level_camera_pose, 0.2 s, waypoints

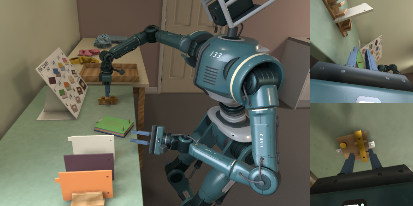R -242 541 1181, -1 100 0, 12 0 -99, 40. L -58 539 764, -98 0 17, 8 -88 47, 22. Base. Camera 604, 2 45 89, 100 -5 0
R440635545499600500512500401040 L485635441402500517508412547022 B500500500

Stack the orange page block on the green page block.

L485635430401500513508420560022
